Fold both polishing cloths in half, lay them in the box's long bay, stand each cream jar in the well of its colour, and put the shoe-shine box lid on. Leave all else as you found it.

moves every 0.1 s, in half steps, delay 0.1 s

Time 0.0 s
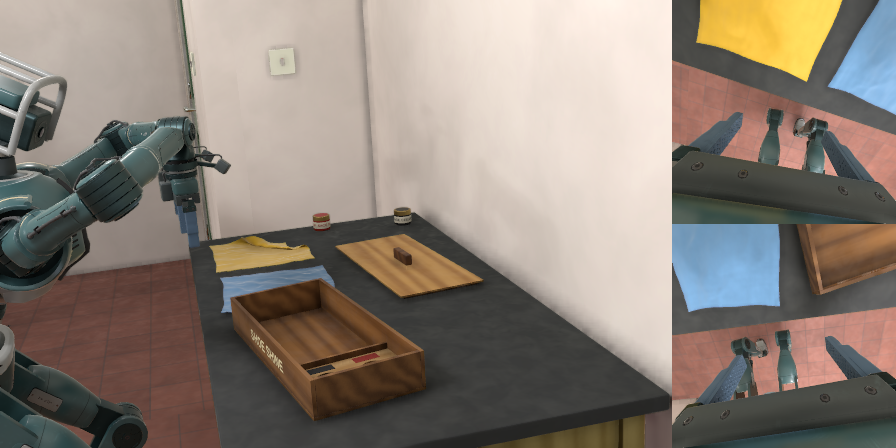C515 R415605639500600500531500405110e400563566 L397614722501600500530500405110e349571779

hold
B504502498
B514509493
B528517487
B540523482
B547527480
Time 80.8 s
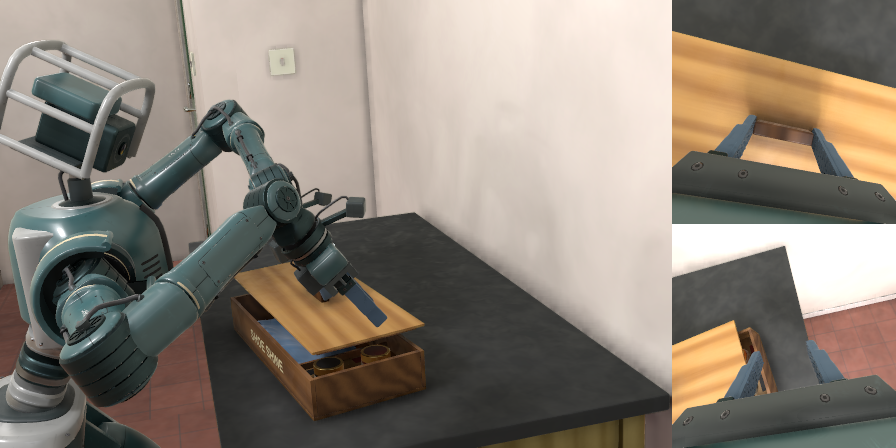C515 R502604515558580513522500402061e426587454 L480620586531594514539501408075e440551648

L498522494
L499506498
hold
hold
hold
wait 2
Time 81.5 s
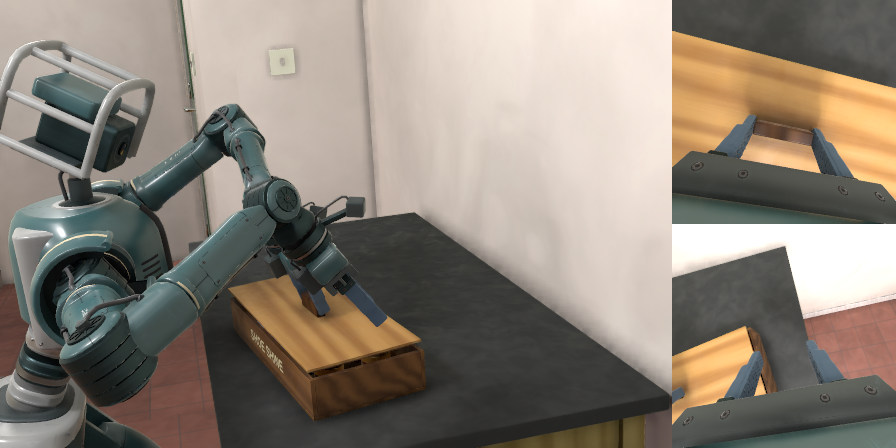C515 R502604515558580513522500402061e426587454 L479625583532594514539500408075e442552645

L500498500
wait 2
L501500497
L502500493
L503502492
L502504495
L502506499
L500506500
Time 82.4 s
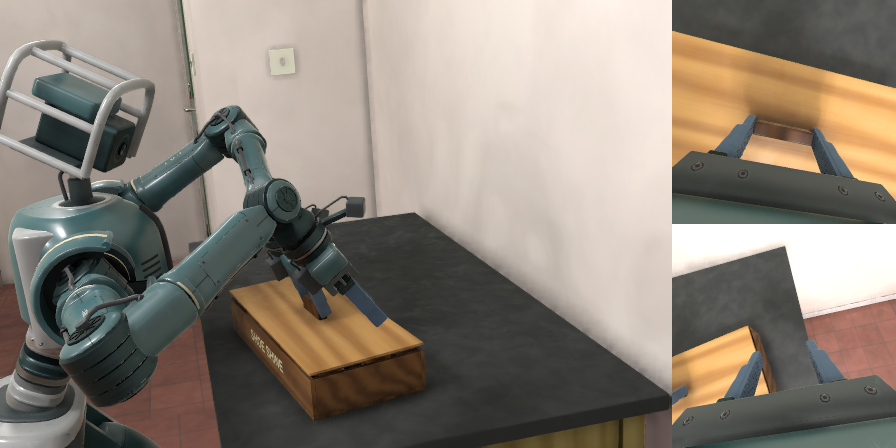C515 R502604515558580513522500402061e426587454 L480626581532594514539500408075e443554643

L498506501
L498506501
L500506500
L500508500
L500510500
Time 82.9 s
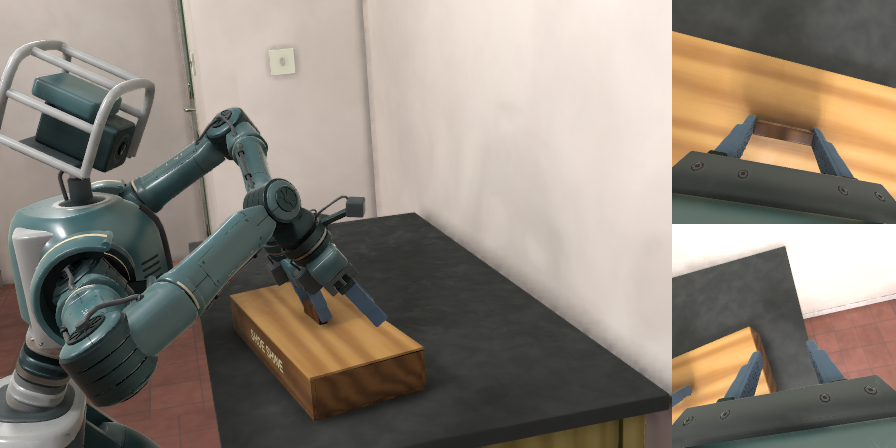C515 R502604515558580513522500402061e426587454 L480628581532594513539500408075e443554644

L500512500
L500498500
hold
hold
hold
hold
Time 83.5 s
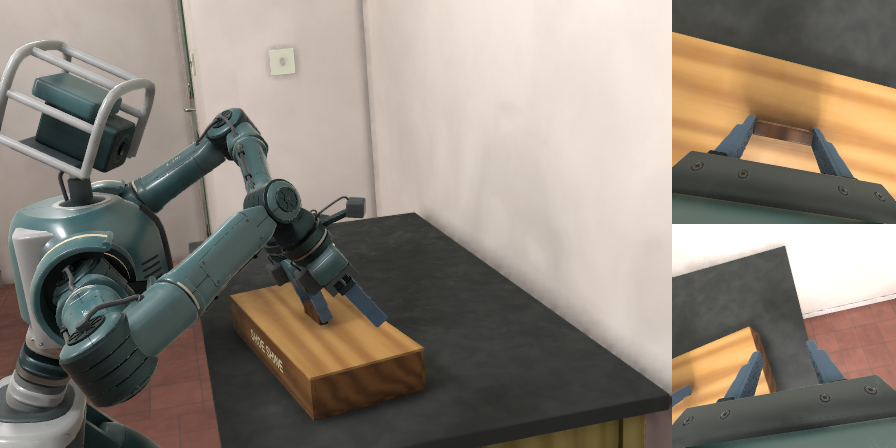C515 R502604515558580513522500402061e426587454 L480628581532594513539499408075e443554644

hold
L500500500503500501520
hold
hold
hold
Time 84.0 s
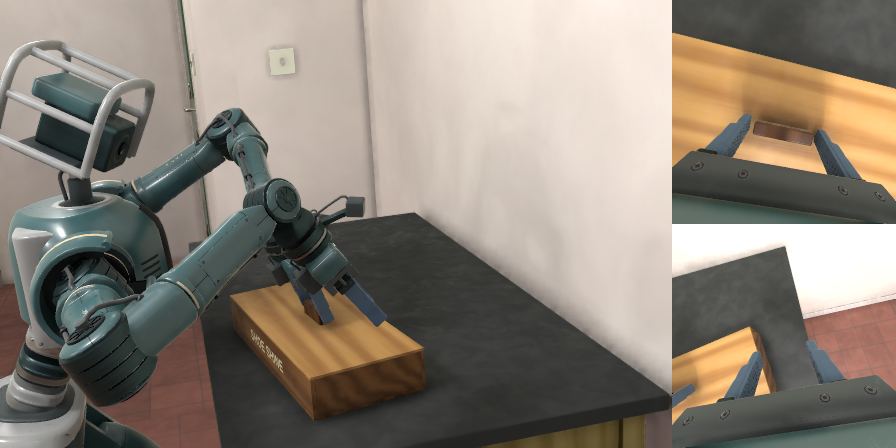C515 R502604515558580513522500402061e426587454 L480628581532594514539500408093e443554643

L498496501
L497474499
L494446500
L489424515
L479414534
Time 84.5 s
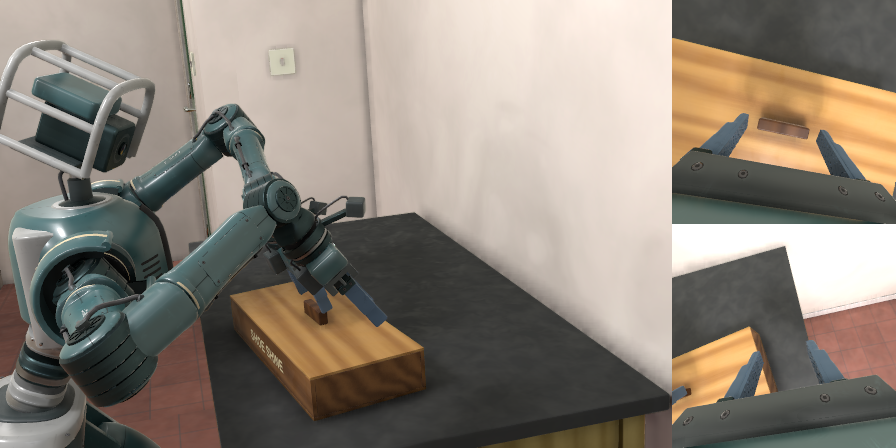C515 R502604515558580513522500402061e426587454 L479620582532594514539501408095e442552644

L470422556e460460563
L464438574e455466577
L463450581e454476582
L465456576e456486575
L474464559e465492559
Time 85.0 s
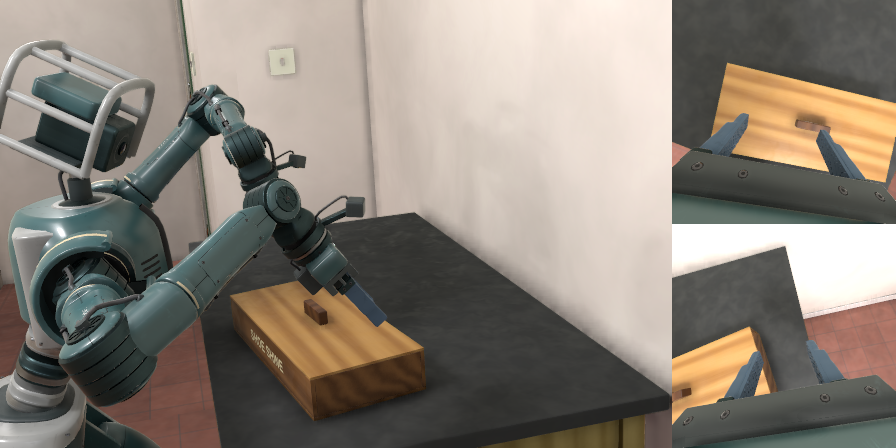C515 R502604515558580513522500402061e426587454 L470602599532594514538500408095e431544661

L480476542e475496540
L491488521e486496518
hold
L500500500
hold
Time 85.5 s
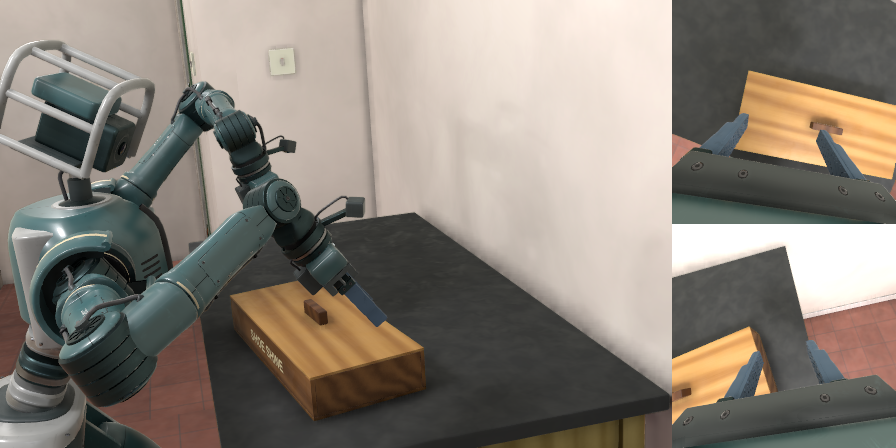C515 R502604515558580513522500402061e426587454 L467598606532594514538501408095e425542670

hold
hold
hold
hold
hold
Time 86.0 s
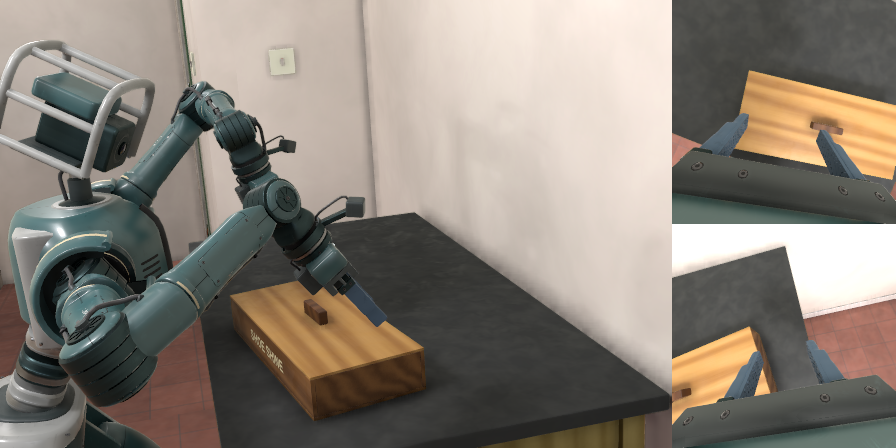C515 R502604515558580513522500402061e426587454 L467598606532594514539501408095e425542670

hold
hold
hold
hold
hold
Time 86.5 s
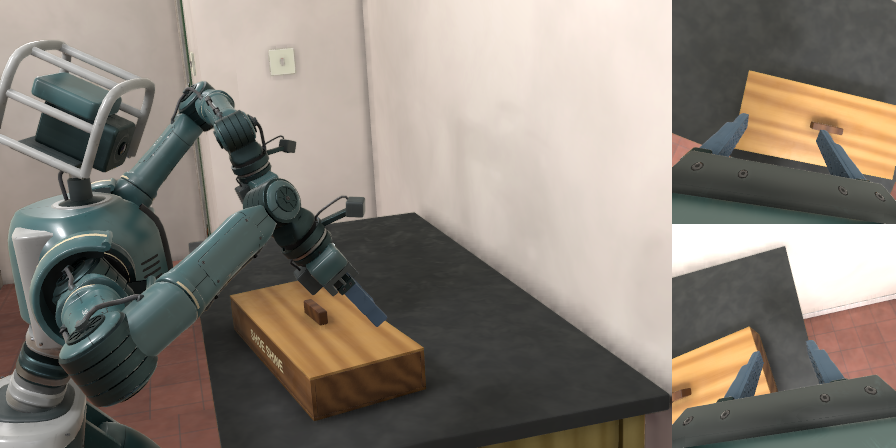C515 R502604515558580513522500402061e426587454 L467598606532594514539501408095e425542670

done
